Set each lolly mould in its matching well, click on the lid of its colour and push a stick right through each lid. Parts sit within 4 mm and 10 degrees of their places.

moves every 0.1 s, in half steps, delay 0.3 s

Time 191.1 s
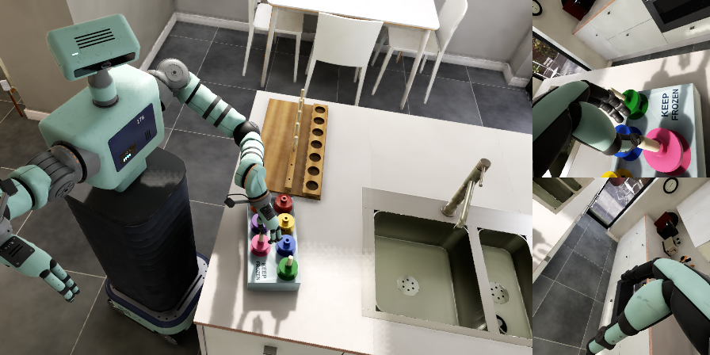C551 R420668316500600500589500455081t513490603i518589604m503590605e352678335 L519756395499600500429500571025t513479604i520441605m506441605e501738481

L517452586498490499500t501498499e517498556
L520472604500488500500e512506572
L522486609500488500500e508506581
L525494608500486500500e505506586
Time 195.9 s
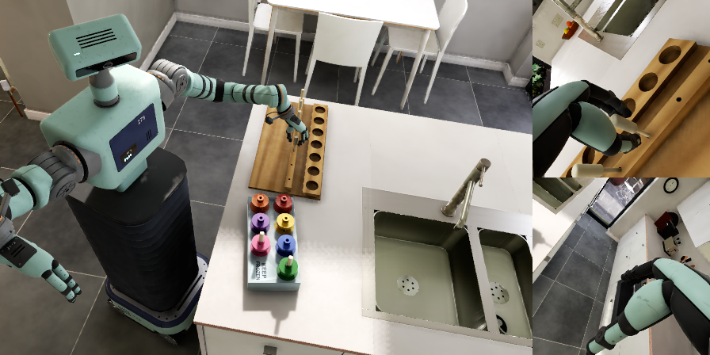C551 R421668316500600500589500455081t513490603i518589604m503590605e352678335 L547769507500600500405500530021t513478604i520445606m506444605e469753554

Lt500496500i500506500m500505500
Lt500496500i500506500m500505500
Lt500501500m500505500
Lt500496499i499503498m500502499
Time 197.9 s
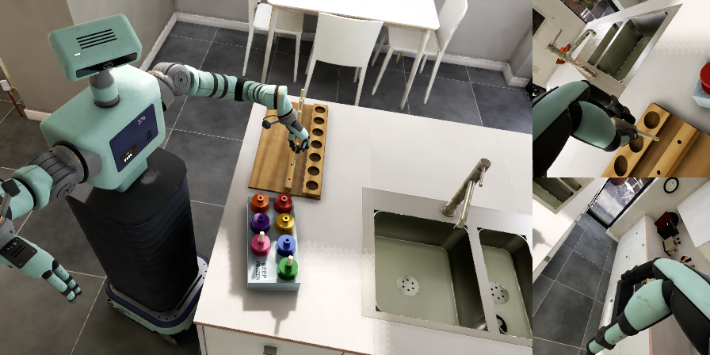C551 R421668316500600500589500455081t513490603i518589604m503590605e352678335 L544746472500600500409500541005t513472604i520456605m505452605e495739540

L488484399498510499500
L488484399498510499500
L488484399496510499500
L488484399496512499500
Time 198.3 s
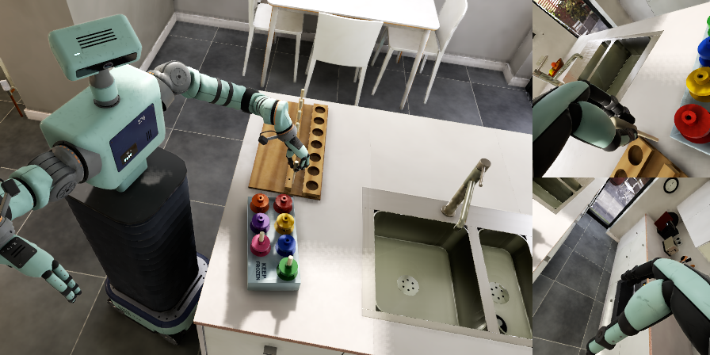C551 R421668316500600500589500455081t513490603i518589604m503590605e351678335 L541743449500600499412501548005t513472604i519455605m504452605e503738523

L488486403498510499500e504490413
L490488406498510499500
L490492410496510499500
L490498416496508499500
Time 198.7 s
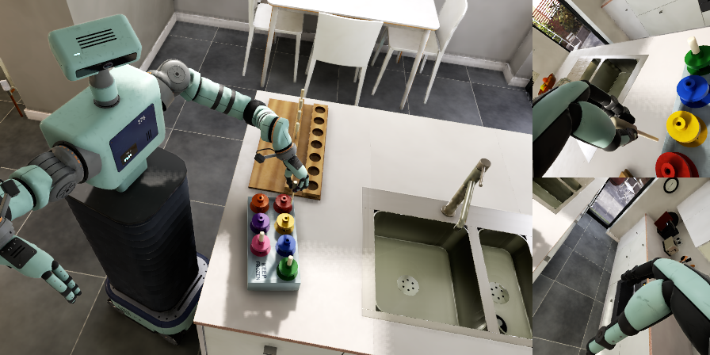C551 R421668316500600500589500455081t513490603i518589604m503590605e351678335 L539741426500600498417501555005t513472604i519455605m504452605e507734503

L491510434497506501500
L494524456497506501500
L498524476
L500512494t500488496i499507498m500507497
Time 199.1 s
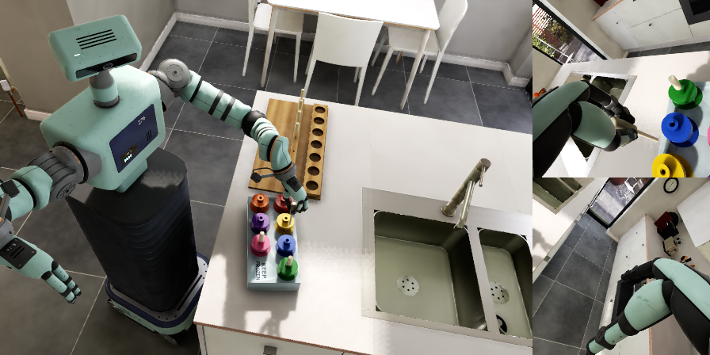C551 R421668316500600500589500455081t513490603i518589604m503590605e351678335 L537739406500600497420502561005t513472604i519455605m504452605e507731486

L499502504t500491497i499505498m501506498
hold
Lm500506497
hold
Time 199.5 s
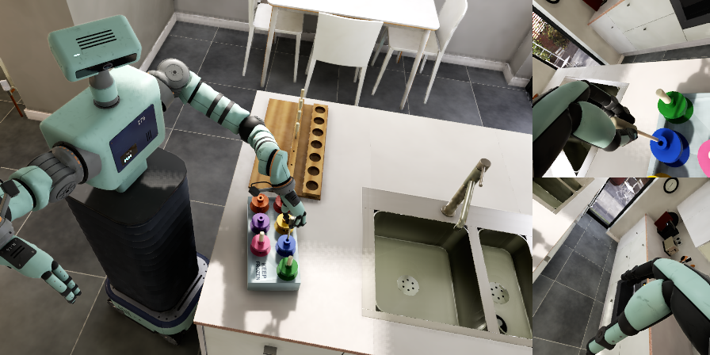C551 R421668316500600500589500455081t513490603i518589604m503590605e352678335 L536744398500600497422502563005t513472604i520455605m504452605e505731481

hold
hold
L501496504
hold
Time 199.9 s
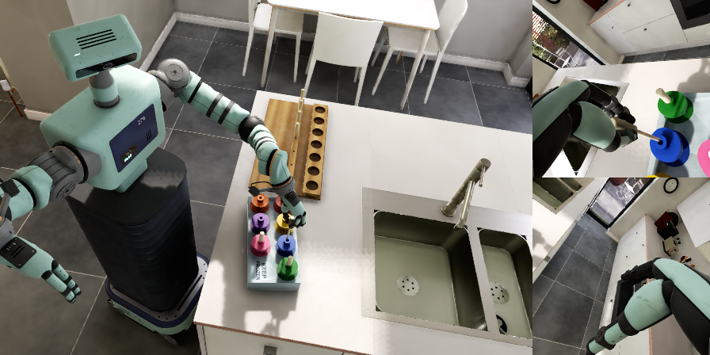C551 R421668316500600500589500455081t513490603i518589604m503590605e351678335 L536744399500600497422502563006t512472604i520455605m505452605e505732481

hold
hold
L500500500504500499500
L501504498508500501500
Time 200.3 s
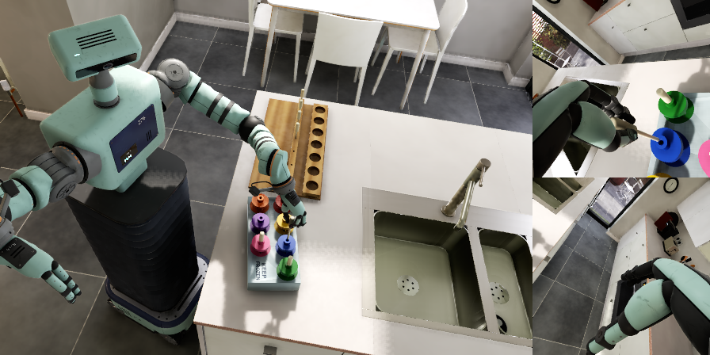C551 R421668316500600500589500455081t513490603i518589604m503590605e351678335 L536744399500600496422502563006t512472604i520455605m505452605e505732481

L500506500
L499506502
L499508502
L499510504
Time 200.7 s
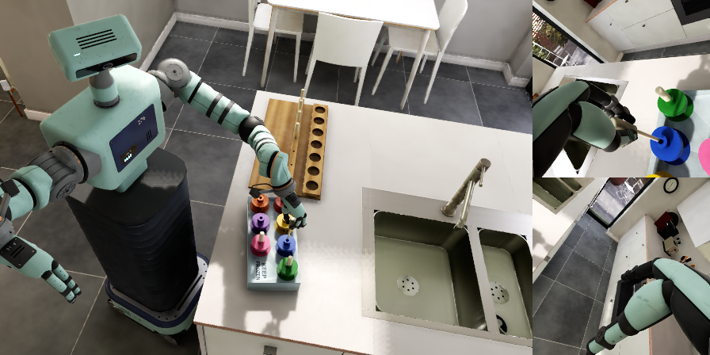C551 R421668316500600500589500455081t513490603i518589604m503590605e351678335 L536745398499600500422499563006t512472604i520455605m505452605e505731480

L499510504
L499510504
hold
Lt501488496m500506497
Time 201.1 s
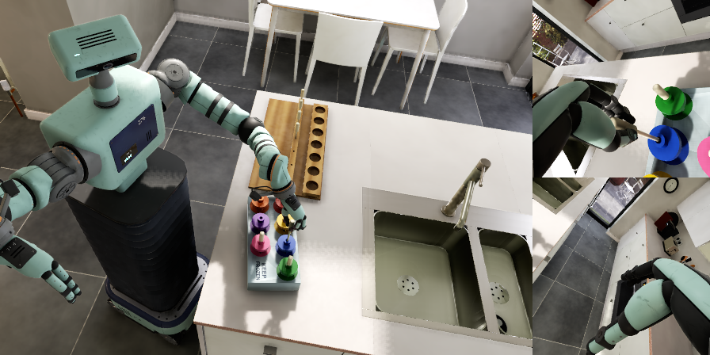C551 R421668316500600500589500455081t513490603i518589604m503590605e351678335 L536747398499600500422499563006t512472604i520455605m505452605e504732480

L499502502t501486496i499505498m500507497
Lt501485495i499506498m500508496
Lt501489496i499505498m500506497
L499500504t500496499i499502499m500502499
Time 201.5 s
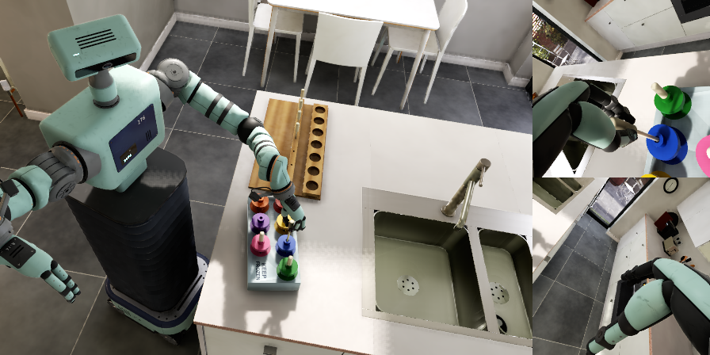C551 R420668316500600500589500455081t513490603i518589604m503590605e351678335 L536748398499600500422499563006t512472604i520456605m505452605e504732480

L499498504t500501500i499499500m499500500
Lt500502500i500498500m499499500
Lt500502500i500498500m500498500
L499496504t500502500i500497500m500497500
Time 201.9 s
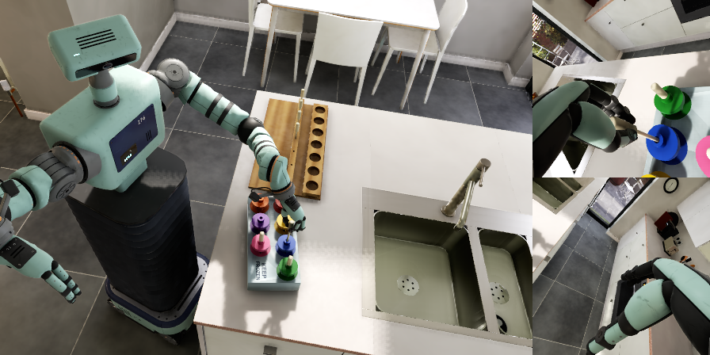C551 R421668316500600500589500455081t513490603i518589604m503590605e352678335 L536748398499600500422499563007t512473604i520455605m506452605e504732480

L499492504t500506500i500492500m500493500
L499482504t500508500i500488500m500491500
L499470502t501505500
L499458502t501502500
L499454504
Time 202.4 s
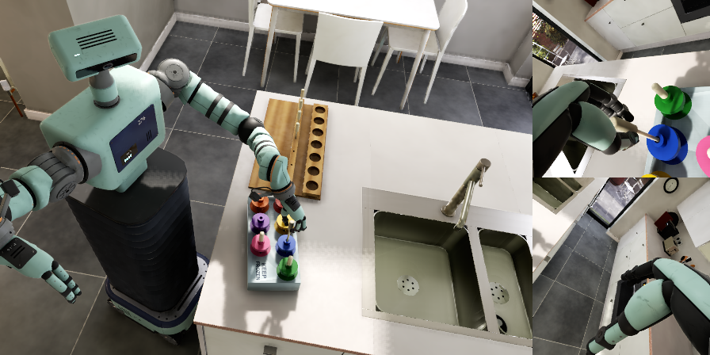C551 R421668316500600500589500455081t513490603i518589604m503590605e352678335 L536747398499600500422499563017t512477604i520450605m505447605e504732480

L502462501
L507472498
L512484496
L517494493
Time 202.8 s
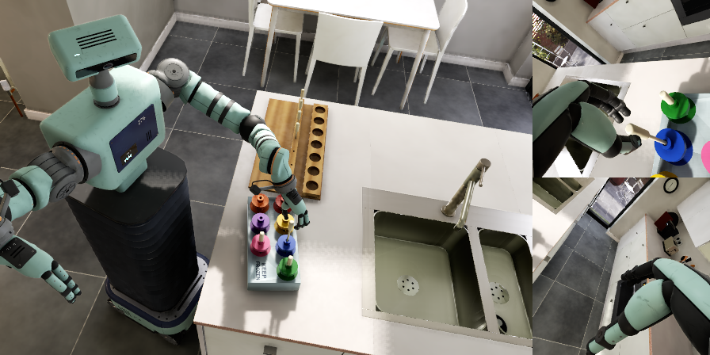C551 R421668316500600500589500455081t513490603i518589604m503590605e351678335 L536739398499600500422499563027t513481604i520441605m505441605e505728479

L513500494499500497500
L508508496
L504520499
L499528502
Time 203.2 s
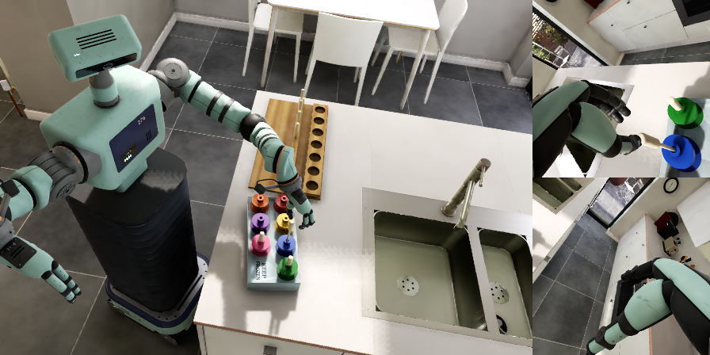C551 R421668316500600500589500455081t513490603i518589604m503590605e351678335 L539737396499600500422499563027t513481604i520441605m505441605e506725477

L499538504
L501548504t500501501
L501558503
L501564503t499501501
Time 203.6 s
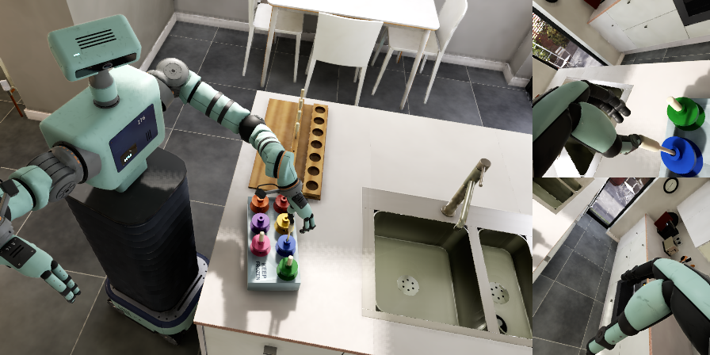C551 R420668316500600500589500455081t513490603i518589604m503590605e351678335 L540741395500600500422500563026t513480604i520441605m505441605e505726476

L503560503
L501550504t499502501
L499532504
hold
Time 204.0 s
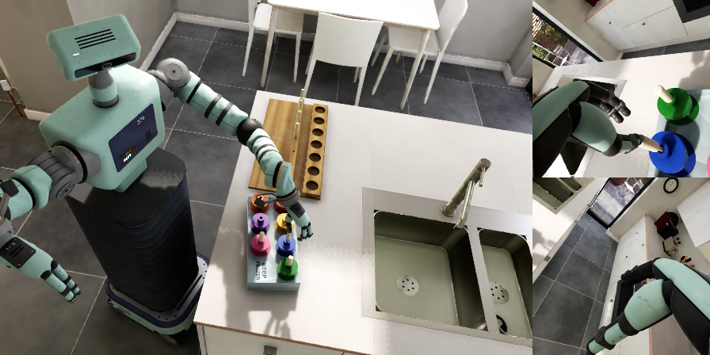C551 R421668316500600500589500455081t513490603i518589604m503590605e352678335 L540752395500600500422500563026t513479604i520441605m505441605e504732478

hold
hold
L504474506t500502501
L505434516
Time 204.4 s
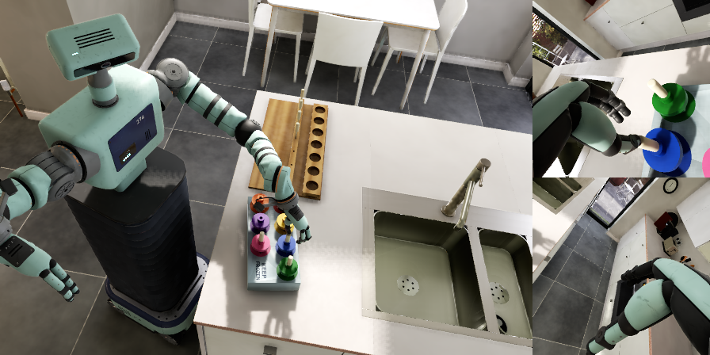C551 R420668316500600500589500455081t513490603i518589604m503590605e352678335 L540756395500600500422500563026t512480604i520441605m505441605e503734478

L504412539498496499500
L500416568500494500500t500499499
L501438591501492498500
L504462607500490500500
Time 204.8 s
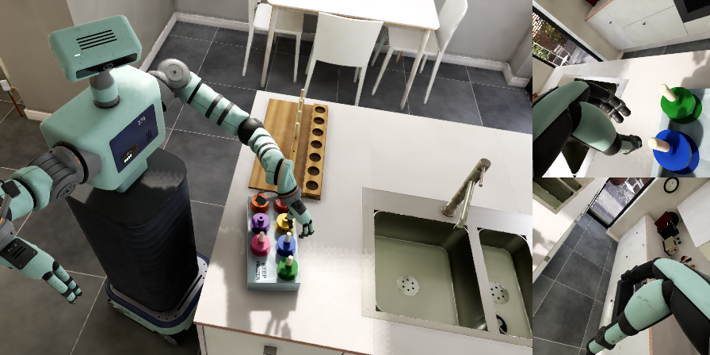C551 R421669315500600500589500455081t513490603i518589604m503590605e352678335 L541747397500600500422500562028t512482605i520441605m505441605e504731479

L508482613500488500500
L510494613502488501500
L508500613501488503500
L506502612501488503500
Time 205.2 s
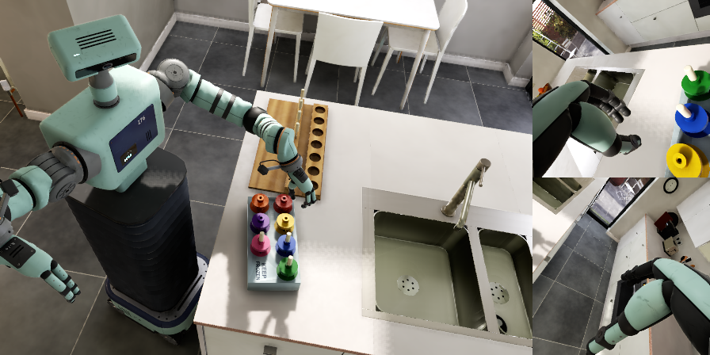C551 R420668316500600500589500455081t513490603i518589604m503590605e351678335 L542736417500600499418501557027t512480604i520441605m505441605e508730491

L506502612502488501500
L506500612502488501500e481508588
L506500614500488500500e475508587
L508502615500488500500e469504587
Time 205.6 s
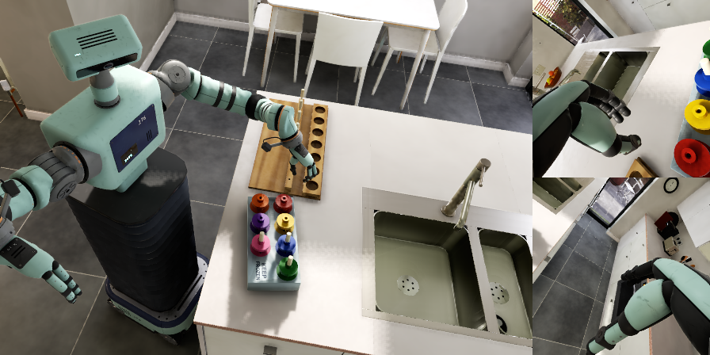C551 R421668316500600500589500455081t513490603i518589604m503590605e351678335 L544736441500600499413500549027t512480604i520441605m505441605e508732511

L508502613502488501500e465500585
L506502612502490501500e460500580
L506502612502488501500e456502574
L506502612501488503500e452502568
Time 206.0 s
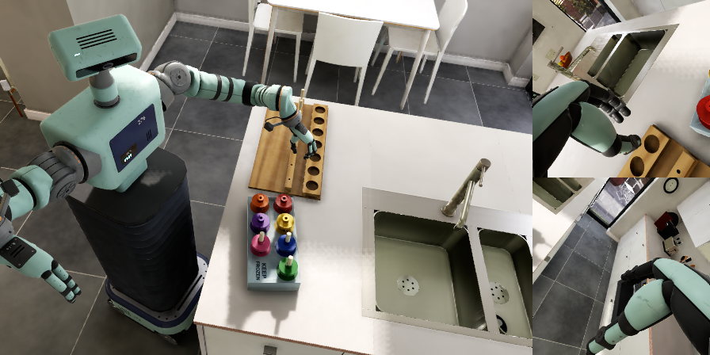C551 R421668316500600500589500455081t513490603i518589604m503590605e352678335 L546737465501600499409501541027t512480604i520441605m505441605e503734530

L508502613502488501500e450502561
L506502612502488501500e450506555
L506506608500488500500e451512545
L507512604500488500500e452518535
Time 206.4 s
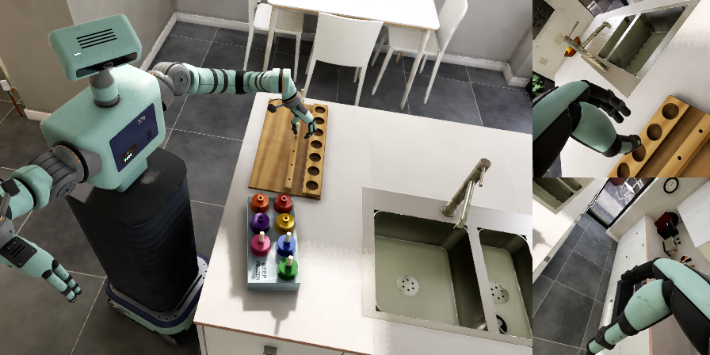C551 R421668316500600500589500455081t513490603i518589604m503590605e352678335 L547738489500600500406500534027t512480604i520441605m505441605e493735547

L507520597502490501500e456524525
L506532589502492501500e457530515
L503546571502492501500e461538504
L503554554
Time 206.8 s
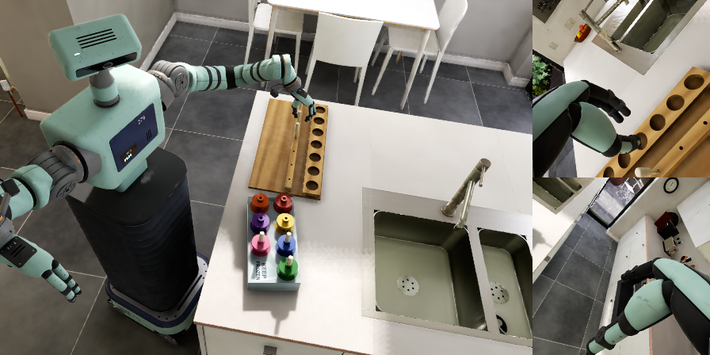C551 R421668316500600500589500455081t513490603i518589604m503590605e352678335 L549740511500600499403500526027t512480604i520441605m505441605e482738557

L501560534502496501500
L500554519
L498532506
L497510501
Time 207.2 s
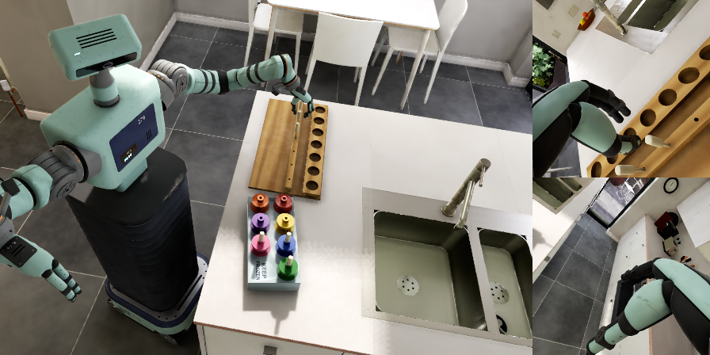C551 R421668316500600500589500455081t513490603i518589604m503590605e352678335 L550751525500600499402500522027t512480604i520441605m505441605e473745558

hold
hold
hold
hold
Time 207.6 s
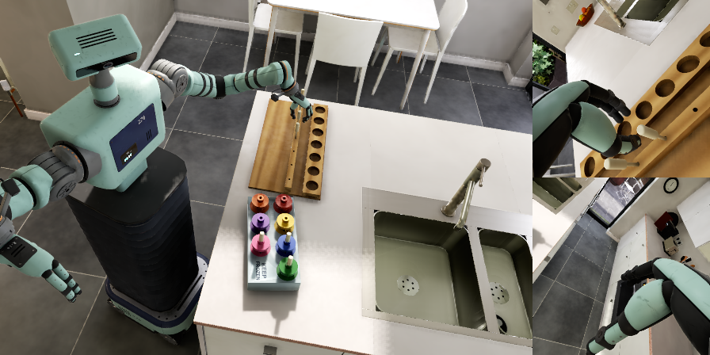C551 R421668316500600500589500455081t513490603i518589604m503590605e352678335 L550757527500600500402500521027t512480604i520441605m505441605e470750557

L500498500
hold
hold
L498496499
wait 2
L496514499
L495530496e486526485
L497534497
L498534499
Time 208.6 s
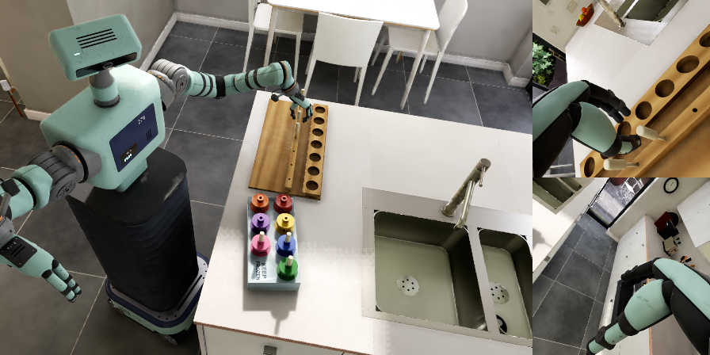C551 R421668316500600500589500455081t513490603i518589604m503590605e352678335 L550757526500600500402500521027t512480604i520441605m505441605e470750557

L497536501
L499532502
L500518500
hold
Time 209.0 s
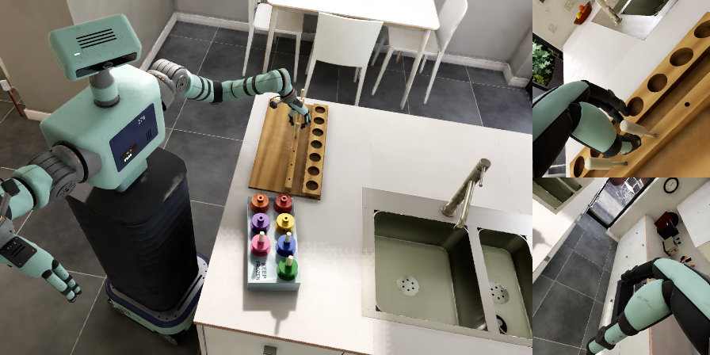C551 R421668316500600500589500455081t513490603i518589604m503590605e352678335 L550766526500600500402500521027t512480604i520441605m505441605e467755554

hold
L497496501
Lt500498500i500502500m500502500
Lt500496500i500504500m500504500
Li500504500m500504500
Lt500496500i500505500m500504500
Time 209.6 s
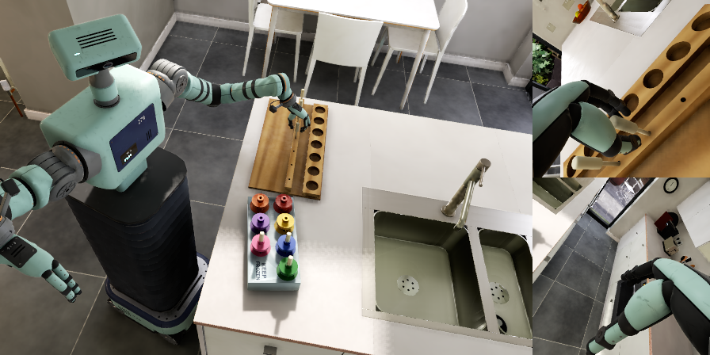C551 R421668316500600500589500455081t513490603i518589604m503590605e352678335 L550769526500600500402500521027t512480604i520441605m505441605e465757553

Lt500496500i500505500m500504500
Li500505500m500504500
Lt500497500i500505500m500505500
Lt500497500i500505500m500505500
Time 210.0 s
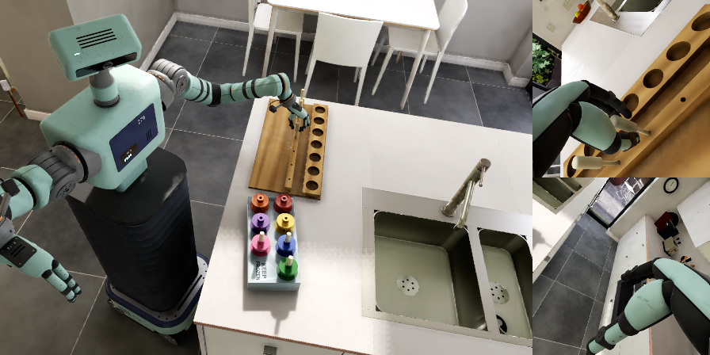C551 R421668316500600500589500455081t513490603i518589604m503590605e352678335 L550769526500600500402500521018t513476604i520446605m505445605e465757553

Lt500496500i500505500m500505500
Lt500501500i500505500m500505500
Lt500498499i500502499m500501499
Lt501491497i499504498m500503498
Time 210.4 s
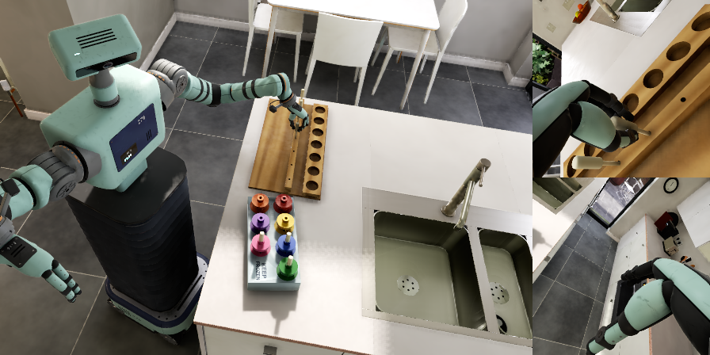C551 R421668316500600500589500455081t513490603i518589604m503590605e352678335 L550769526500600500402500521010t513473604i520451606m505451605e465757553

Lt502484495i498505497m500505497
Lt502483494i498506497m500506497
L498492499i498507497m499507497
L498466499t501485495
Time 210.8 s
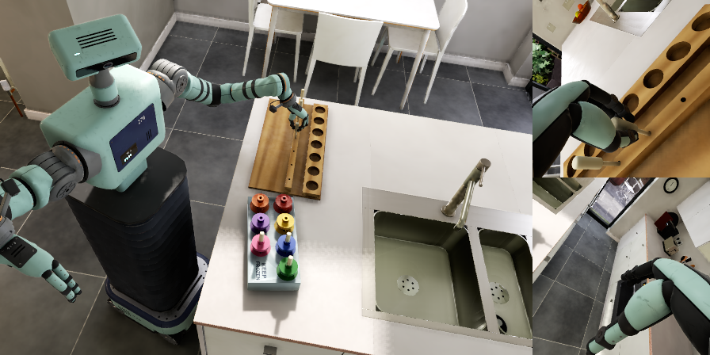C551 R421668316500600500589500455081t513490603i518589604m503590605e352678335 L550769526500600500402500521008t513473604i520453605m505452605e465757553

L497438497
L490432473500502500500i499508497
L483438446500506500500e528476503
L476456422500510500500e530486493
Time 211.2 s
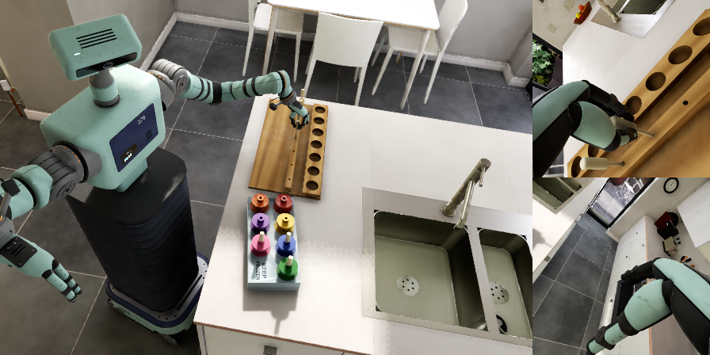C551 R421668316500600500589500455081t513490603i518589604m503590605e352678335 L550765525500600500402500521006t513471604i520453605m505452605e466755554

L470472408498512499500e529490489
L468482402498514499500e530492485
L468482402500514500500e537490479
L468482402500512500500e541488472
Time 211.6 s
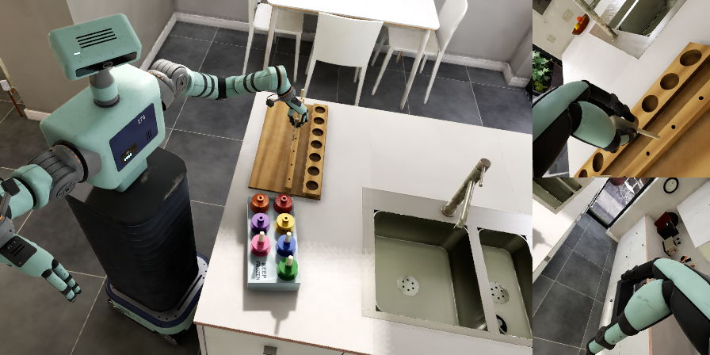C551 R421668316500600500589500455081t513490603i518589604m503590605e351678335 L545754512500600501403500526005t513471604i521454605m505452605e472750555

L468482401497512501500e545488467
L468482401497514501500e549486462
L468484402498514499500e550488453
L468482401498512499500e550488445
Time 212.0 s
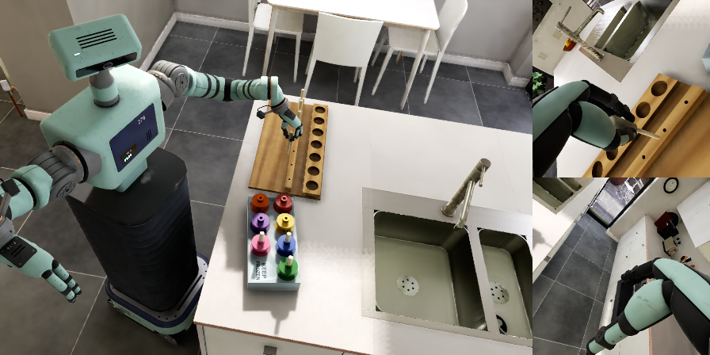C551 R421668316500600500589500455081t513490603i518589604m503590605e352678335 L539750491501600501406500535005t513471604i521454605m505452605e480748550

L468482401497512501500e551486437
L466482402497514501500e546486431
L466482402498514499500e542488426
L468480402498514499500e540486419
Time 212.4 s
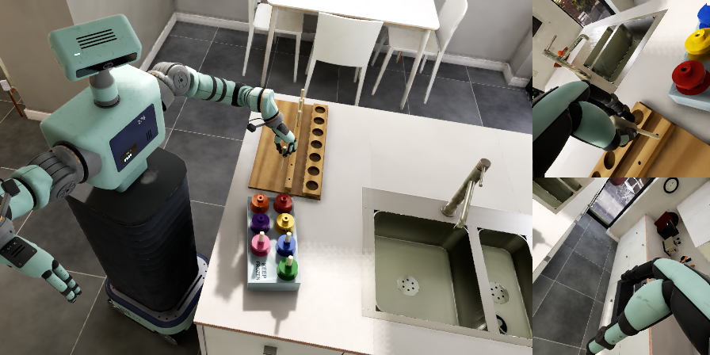C551 R421668316500600500589500455081t513490603i518589604m503590605e352678335 L532747469501600501410500543005t513471604i521454605m505452605e491744540

L467482404497512501500e533486414
L467482404499512502500e528486412
L467482404498514499500m500508496e520486410
L468486407498514499500e511490411
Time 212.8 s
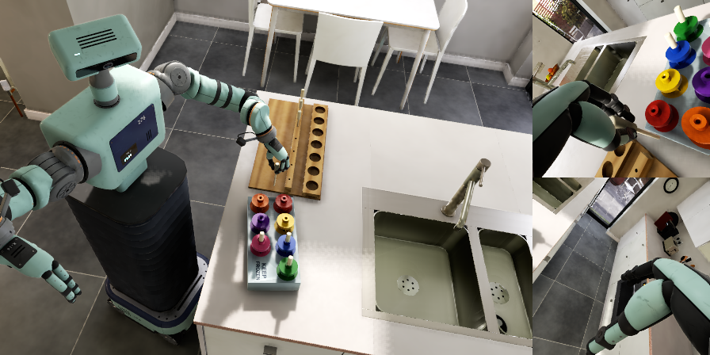C551 R421668316500600500589500455081t513490603i518589604m503590605e352678335 L525744447501600501415500552005t513471604i521454605m505452605e501741524

L470490414498512499500e505494417
L478504433498508499500e493506439
L485518457498506499500e488518462
L491514482e489514484
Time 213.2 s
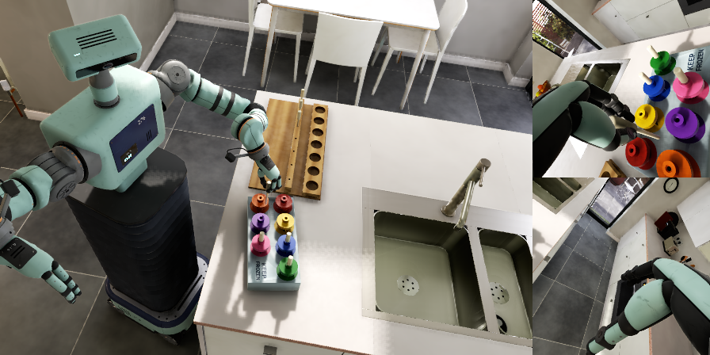C551 R421668316500600500589500455081t513490603i518589604m503590605e352678335 L518741426501600501420500560005t513471604i521454605m505452605e506738505

Le495508496
hold
hold
hold
